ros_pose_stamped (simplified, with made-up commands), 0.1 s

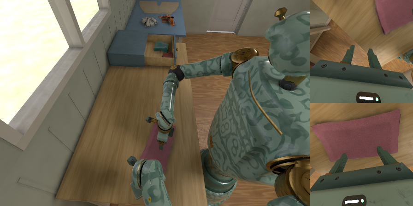R 377 -29 74, -1 1 -100, -17 -99 -1, 90. L 427 219 156, 0 -1 -100, -82 -57 0, 40. Base. Camera 407 328 813, 4 -63 -77, -100 -8 2
right_pose: {position: {x: 0.3766, y: -0.0288, z: 0.0740}, orientation: {x: -0.997, y: 0.083, z: 0.003, w: 0.003}}
right_gripper: {position: 0.0899}
left_pose: {position: {x: 0.4271, y: 0.2187, z: 0.1564}, orientation: {x: 0.886, y: -0.463, z: 0.004, w: 0.003}}
left_gripper: {position: 0.0402}
base: {forward: 0.0000, left: 0.0000, turn_left: 0.000}

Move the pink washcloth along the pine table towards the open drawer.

right_pose: {position: {x: 0.3769, y: -0.0255, z: 0.0736}, orientation: {x: -0.997, y: 0.082, z: 0.002, w: 0.004}}
left_pose: {position: {x: 0.4262, y: 0.2211, z: 0.1578}, orientation: {x: 0.886, y: -0.463, z: 0.002, w: 0.001}}
base: {forward: 0.0001, left: 0.0002, turn_left: 0.000}
